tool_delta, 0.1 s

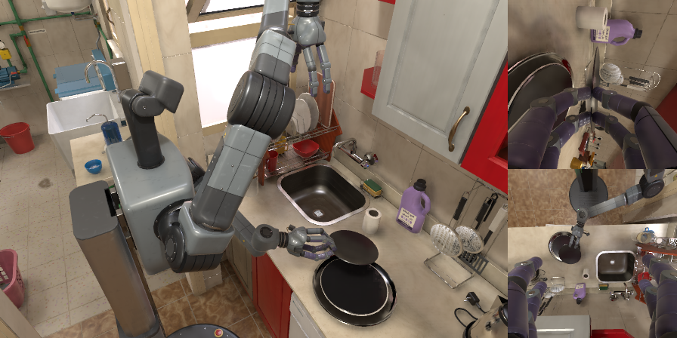R 136 402 954, 0 100 0, -46 0 89, 151, tips 22 -87 176, 22 87 176, -22 87 176, -22 -87 176. L 272 1028 841, 97 25 5, 25 -96 16, 0, tips 22 8 175, 22 -9 175, -22 -9 175, -22 8 175. Camera 1184, -1 61 79, 100 2 0

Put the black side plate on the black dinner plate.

R500500500 L466487504510491512500t500479488i500530484m500531482r500469481
